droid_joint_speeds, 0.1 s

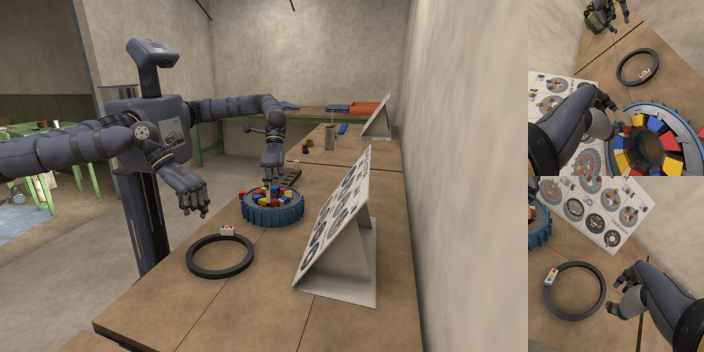R joints 119 88 -112 129 70 -68 45, 450 -350 167, 0 0 -100, 100 0 0, 18, tips 15 23 124, 15 70 126, 7 44 74, -10 41 66, -21 39 59. L joints 97 18 -97 84 108 -51 -21, 542 -63 140, 0 1 -100, -16 99 1, 8, tips 15 -32 124, 15 -64 124, 6 -45 63, -10 -43 56, -22 -41 51. Torso joints 623. Base. Camera 861 -870 505, -36 86 -36, 93 37 -4

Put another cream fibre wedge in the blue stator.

[0.00, 0.00, 0.00, 0.00, 0.00, 0.00, 0.00, 0.81, 0.000, 0.000, 0.000, 0.000, 0.000, 0.000, 0.000, 0.000, 0.000, 0.000, 0.000, 0.000, 0.000, 0.000, 0.000, -0.04, 0.00, -0.01, 0.00, -0.03, 0.03, 0.00, 1.00, 0.000, 0.000, 0.000, 0.000, 0.000, 0.000, 0.000, 0.000, 0.000, 0.000, 0.000, 0.000, 0.000, 0.000, 0.000, 0.000, 0.000, 0.000, 0.00]
